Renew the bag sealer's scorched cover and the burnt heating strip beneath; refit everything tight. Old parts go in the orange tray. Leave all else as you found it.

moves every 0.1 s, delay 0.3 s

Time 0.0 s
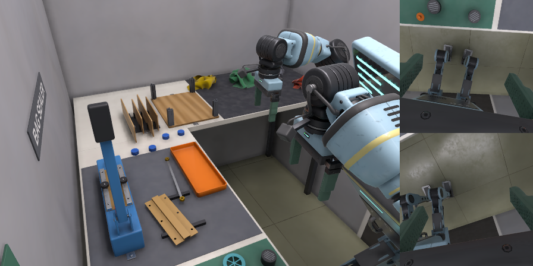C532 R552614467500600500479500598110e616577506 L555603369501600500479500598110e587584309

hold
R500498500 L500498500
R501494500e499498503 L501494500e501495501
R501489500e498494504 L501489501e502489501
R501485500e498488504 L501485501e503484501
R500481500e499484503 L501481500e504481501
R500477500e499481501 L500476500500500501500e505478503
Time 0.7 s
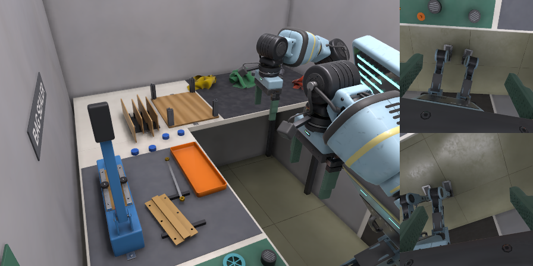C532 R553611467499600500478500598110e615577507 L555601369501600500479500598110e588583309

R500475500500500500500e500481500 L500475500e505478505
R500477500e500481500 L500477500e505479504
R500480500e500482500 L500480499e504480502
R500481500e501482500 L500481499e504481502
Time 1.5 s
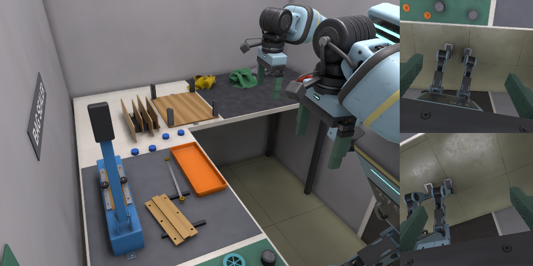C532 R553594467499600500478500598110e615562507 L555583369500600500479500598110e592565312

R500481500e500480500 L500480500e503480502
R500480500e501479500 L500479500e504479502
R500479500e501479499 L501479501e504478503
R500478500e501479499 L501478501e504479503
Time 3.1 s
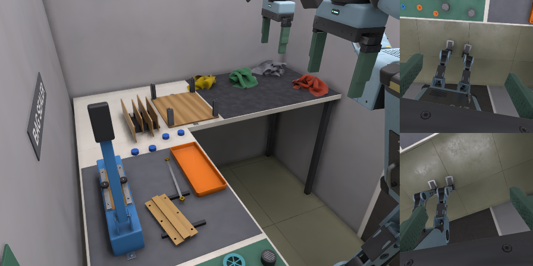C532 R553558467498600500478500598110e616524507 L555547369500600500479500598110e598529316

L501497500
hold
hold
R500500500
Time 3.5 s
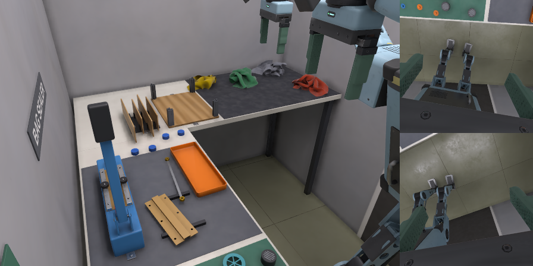C532 R552558467500600500478500598110e615522507 L554548369501600500479500598110e598528316

R500501501499501500500
R501502504498502500500
R502504506498503500500
R502507508497504500500
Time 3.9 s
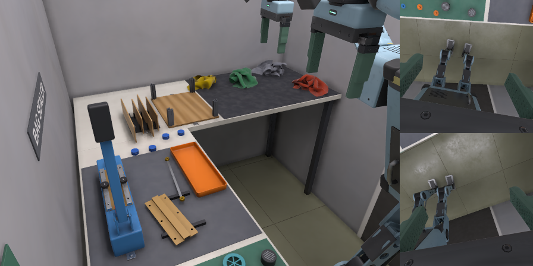C532 R552558467500600500479500598110e615522507 L554548369501600500479500598110e599528316

R502510510495505500500
R502513511494506500500
R502515511493507500500
R503518510492507500500
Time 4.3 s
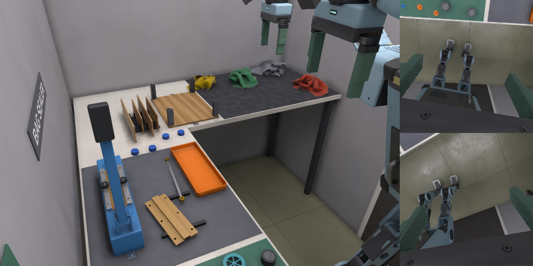C532 R553561470500600495484504599110e616525510 L555548369501600500479500598110e599528316

R503521508491507499500
R503524505490507499500
R502526501489507499500
R502528496489506498500
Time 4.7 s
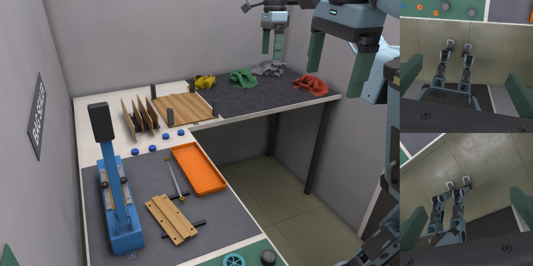C532 R554568475499599484494516599110e619534518 L555548369501600500479500598110e599528316

R501529490488506497500
R501529484488505496500
R501529478488503496500
R500527473488501496500e487543505
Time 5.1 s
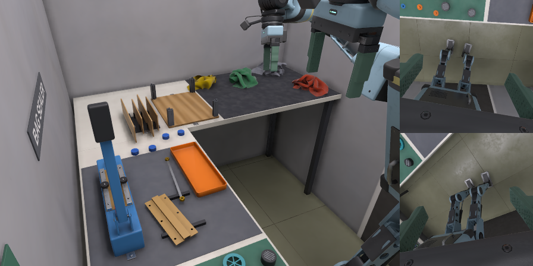C532 R555579475499595469503531595110e620550526 L555548369501600500479500598110e599528316

R499526468488499496500e481547501 Le500500500
R499525465489497496500e477546496
R497524463492495497500e474543492
R495520463495492499500e470535487
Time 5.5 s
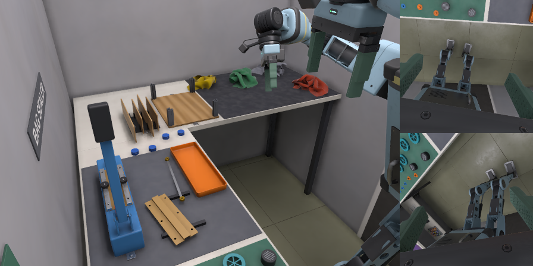C532 R555591465503588452510547587110e615569530 L555548369501600500479500598110e599528316

R494520465498490500500e467530483
R492517468501490502500e467522481
R491517471504489502500e467515479
R490514473505488503500e467508477
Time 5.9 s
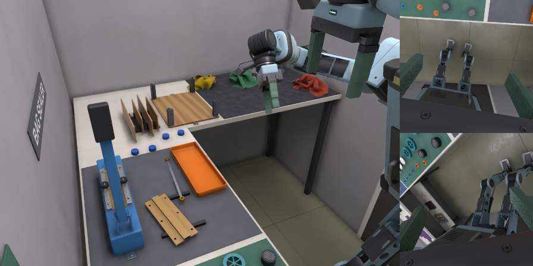C532 R554602450511581442506558582110e603587526 L555548369501600500479500598110e598528316

R490512475507488505500e469503477
R490512476509488506500e469500476
R491509477509488506500e471495476
R491507478510489506500e473492476
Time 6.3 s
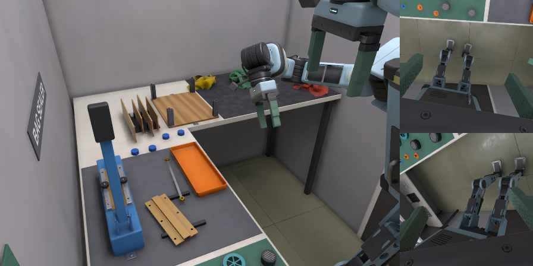C532 R550610435518585450487553584110e589595516 L555547369501600500479500598110e599528316

R491504480511490507500e475489476
R492503482511490507500e478487477
R492502484510490507500e481485478
R493500487510491507500e484485480
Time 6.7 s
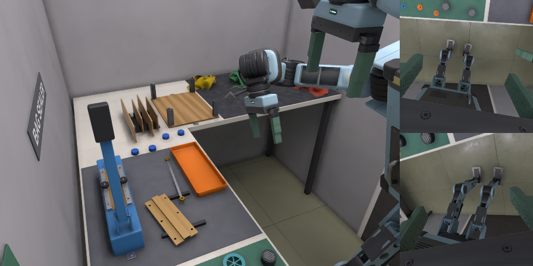C532 R546613425517593467468537587110e575593505 L555548369501600500479500598110e599528316

R493499489510493507500e486485481
R493499492509494506500e488486483
R493498493508495506500e490487485
R495498494507496505500e493489489
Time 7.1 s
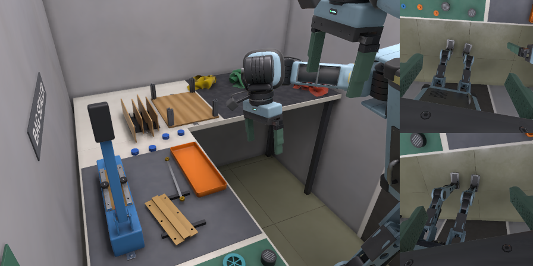C532 R542614418510598484452519586110e567587495 L555548369501600500479500598110e599528316

R496497496506497504500e495489491
R497499497504498503500e496493493
R498499498502498502500
R499499499501499501500
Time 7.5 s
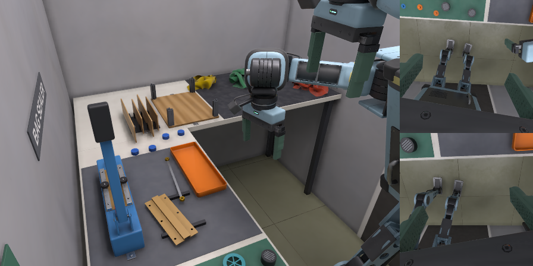C532 R540613415503600497445504584110e562581488 L555547369501600500479500598110e599528316

R499499500
hold
hold
hold
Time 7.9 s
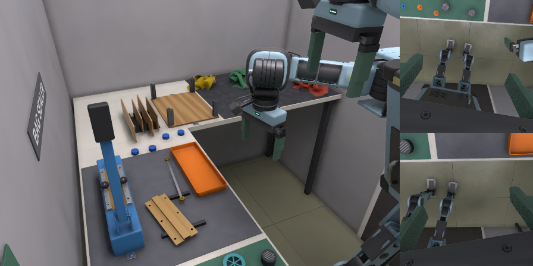C532 R539613415500600500444500583110e561579486 L555547369501600500479500598110e599528316

B501498500
B504495501
B507491503
B510487504
B512484505
B515481505
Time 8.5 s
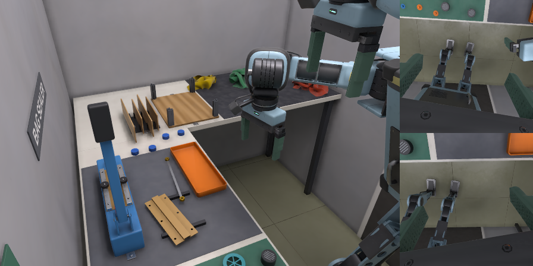C532 R538613415500600500443500583110e560579486 L554547369500600500479500598110e598528317

B518477506
B520474507
B521472508
B523470509
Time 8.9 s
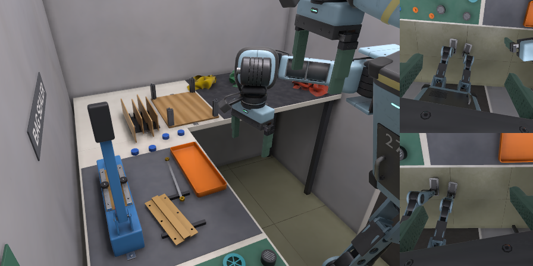C532 R531613419500600500442500582110e552579490 L548547373501600500477500597110e592528322

B525468509
B527466510
B528464510
B528463510
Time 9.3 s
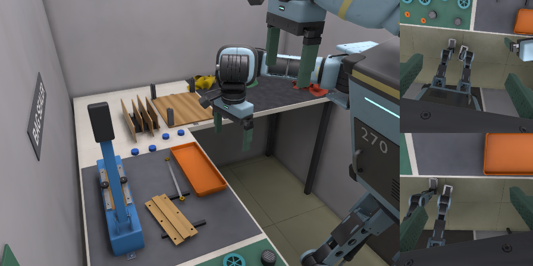C532 R518613426500600500440500580110e538579498 L536548381501600500475500597110e582528330

B529463510
B529463511
B529463511
B528463510
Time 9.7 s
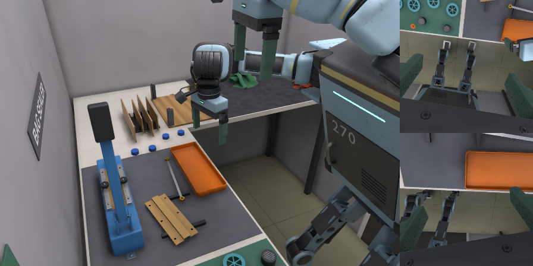C532 R502613434500600500438500578110e519579507 L521548390501600500472500596110e568528340

B527464510
B527466510
B526468509
B523470508
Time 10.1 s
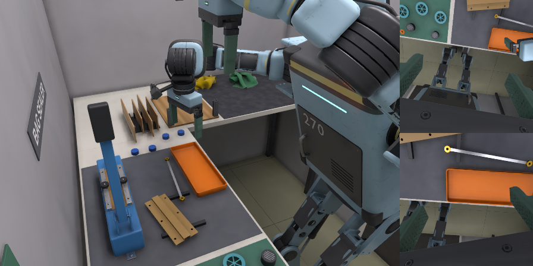C532 R486613441500600500436500577110e499579515 L507548397501600500469500595110e554528351

B521472508
B520474508
B518477507
B515481505
